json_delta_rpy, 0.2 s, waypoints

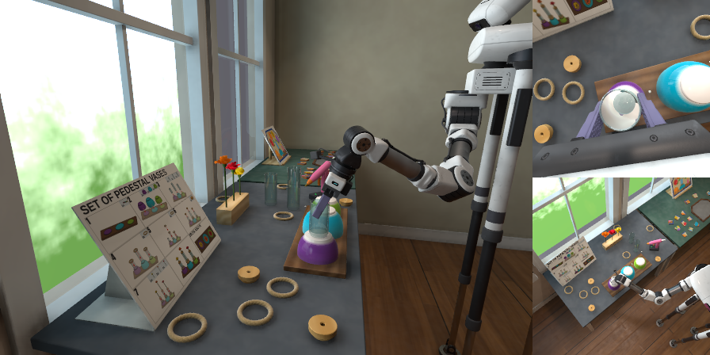R 606 560 937, 42 8 -90, 17 -99 0, 55. Base. Camera 362 1377 1255, 44 -86 -26, -89 -45 0

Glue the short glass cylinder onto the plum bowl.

{"arm": {"position": {"x": 0.3, "y": -0.5, "z": 2.5}, "rotation": {"roll": 0.0, "pitch": 0.1, "yaw": 0.0}, "grip": 0.42}, "base": {"forward": 0.1, "left": -0.1, "turn_left": 0.0}}
